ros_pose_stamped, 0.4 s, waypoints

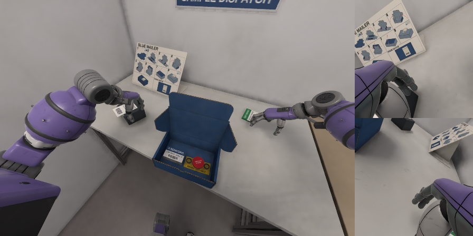R 567 -320 927, 0 0 -100, 42 91 0, 88, tips 15 -5 124, 24 98 126, 7 98 126, -10 40 66. L 458 271 1013, 0 0 -100, -100 3 0, 63, tips 15 -7 124, 24 -86 125, 6 -85 126, -10 -40 66. Base. Head 12 47. Camera 131 17 1382, 67 14 -73, 21 -98 0
right_pose: {position: {x: 0.5673, y: -0.3199, z: 0.9274}, orientation: {x: -0.214, y: -0.977, z: 0.001, w: 0.000}}
right_gripper: {position: 0.0880}
right_thumb: {thumb_x: 0.0148, thumb_y: -0.0051, thumb_z: 0.1244}
right_index: {index_x: 0.0236, index_y: 0.0980, index_z: 0.1257}
right_middle: {middle_x: 0.0066, middle_y: 0.0978, middle_z: 0.1257}
right_ring: {ring_x: -0.0098, ring_y: 0.0404, ring_z: 0.0661}
left_pose: {position: {x: 0.4582, y: 0.2711, z: 1.0128}, orientation: {x: 0.698, y: -0.716, z: 0.000, w: 0.001}}
left_gripper: {position: 0.0631}
left_thumb: {thumb_x: 0.0147, thumb_y: -0.0073, thumb_z: 0.1244}
left_index: {index_x: 0.0236, index_y: -0.0855, index_z: 0.1254}
left_middle: {middle_x: 0.0059, middle_y: -0.0853, middle_z: 0.1256}
left_ring: {ring_x: -0.0100, ring_y: -0.0403, ring_z: 0.0660}
base: {forward: 0.0000, left: 0.0000, turn_left: 0.000}
head: {pan: 0.211, tilt: 0.822}

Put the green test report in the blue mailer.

right_pose: {position: {x: 0.5674, y: -0.3199, z: 0.9273}, orientation: {x: -0.214, y: -0.977, z: 0.001, w: 0.001}}
right_gripper: {position: 0.0879}
right_thumb: {thumb_x: 0.0149, thumb_y: -0.0050, thumb_z: 0.1244}
right_middle: {middle_x: 0.0066, middle_y: 0.0980, middle_z: 0.1257}
right_ring: {ring_x: -0.0098, ring_y: 0.0403, ring_z: 0.0655}
left_pose: {position: {x: 0.4583, y: 0.2711, z: 1.0127}, orientation: {x: 0.698, y: -0.716, z: 0.000, w: 0.002}}
left_gripper: {position: 0.0635}
left_thumb: {thumb_x: 0.0147, thumb_y: -0.0074, thumb_z: 0.1244}
left_index: {index_x: 0.0236, index_y: -0.0853, index_z: 0.1254}
left_middle: {middle_x: 0.0059, middle_y: -0.0855, middle_z: 0.1257}
left_ring: {ring_x: -0.0100, ring_y: -0.0403, ring_z: 0.0661}
base: {forward: 0.1024, left: 0.0017, turn_left: -0.008}
